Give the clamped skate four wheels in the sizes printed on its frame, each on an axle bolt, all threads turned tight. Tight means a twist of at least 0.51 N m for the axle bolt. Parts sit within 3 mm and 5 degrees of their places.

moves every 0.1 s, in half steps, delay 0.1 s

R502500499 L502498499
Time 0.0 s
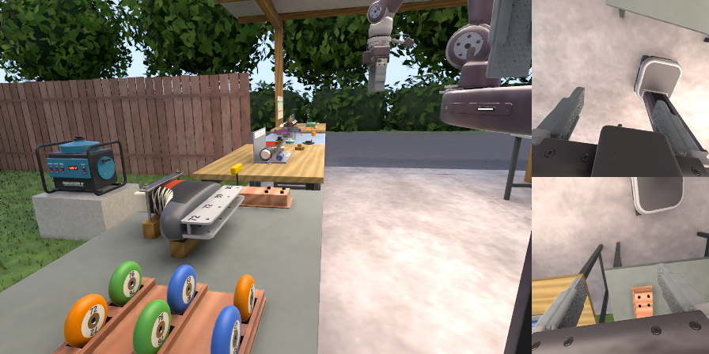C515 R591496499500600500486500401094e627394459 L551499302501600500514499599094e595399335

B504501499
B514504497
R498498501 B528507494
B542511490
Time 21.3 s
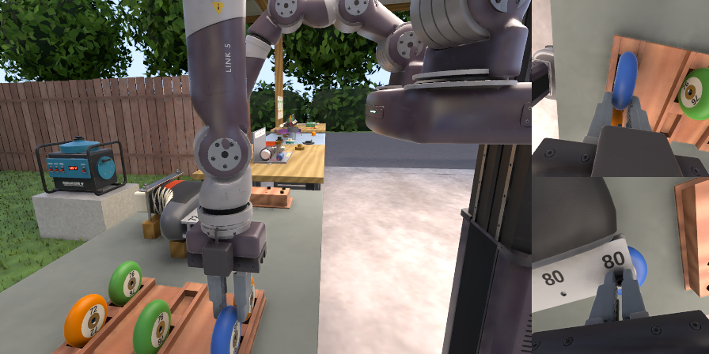C515 R478563456500600501531499595011e516446452 L489575336501600500402501520023e498448338

R502498499500590500500 L504456501
R502498499501612502500 L502450501
R502498499500620500500 L498436507499502504500
R502498499500622500500 L492426521497506511500
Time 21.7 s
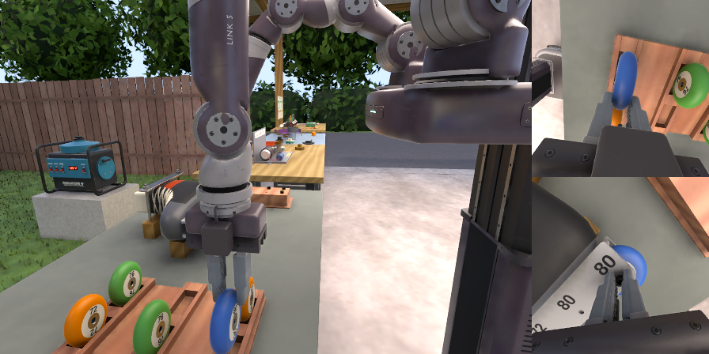C515 R478563456500600500578500562011e516446452 L489567336501600500402501519023e500440339

R502498499500624500500e492498500 L482434549496512522500e540442549
R502498499500626500500e490498501 L473454577497518532500e538464564
R502498499500626500500 L475482591500520542500e523494568
R502498499500624500500 L481506598502520548500
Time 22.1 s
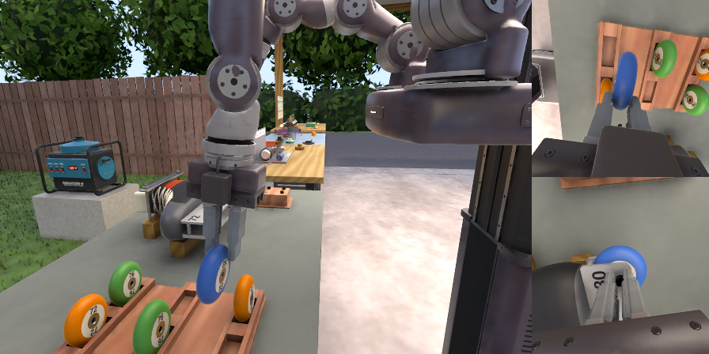C515 R478563456500600500598500479011e515446452 L485554345486599499405487527023e508429347

R502498499500622500500 L491522595506518548500
R502498499500624500500 L499528592511518549500
R502498499500624500500 L508530589516520547500
R502498499500624500500 L516532589518520547500
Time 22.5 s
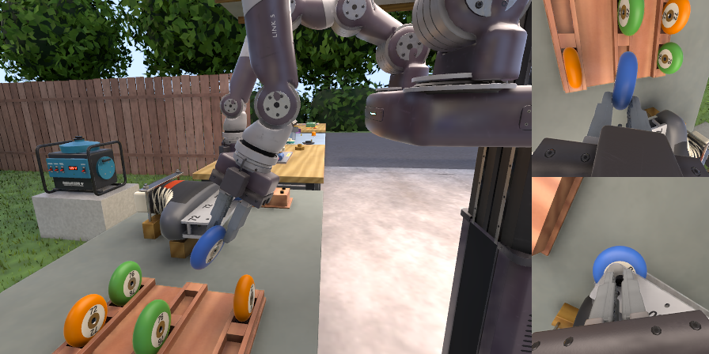C515 R478563456500600500545500411011e515446452 L481558364455589505419456538023e507437362

R502498499502624499500 L524530587522522546500
R502498499500624500500 L531528583524524545500
R502498499500624500500 L537524581527526540500
R502498499500622500500 L540520578528526537500
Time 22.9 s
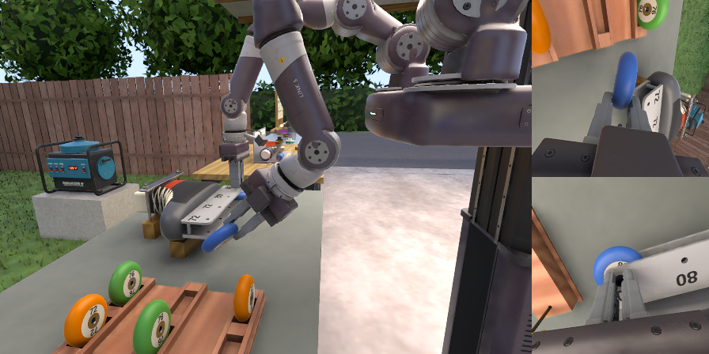C515 R478563456499600500458499409011e515446452 L485564382431568525443428540023e508458374

R502498499500624500500 L544518577529528535500
R502498499500624500500 L547514573531530533500
R502498499500624500500 L547510572533532528500
R502498499500624500500 L545508572535534525500
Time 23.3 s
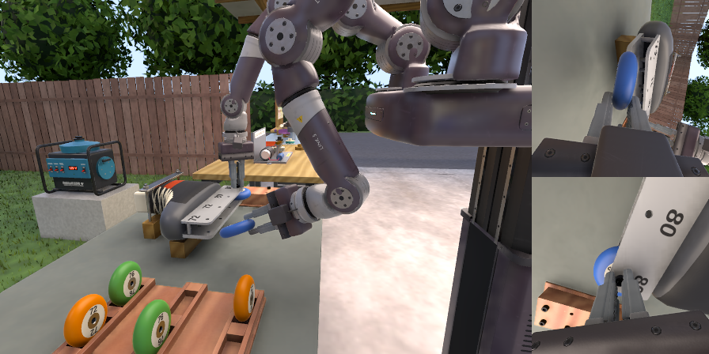C515 R478563456499600500403499475011e515446452 L493568398425542550471410532023e514480381

R502498499500624500500 L542504577534534523500
R502498499500624500500 L538502583535534521500
R502498499500624500500e498502501 L521498592532532515500e534550517
R502498499499620498500 L506498594526528511500
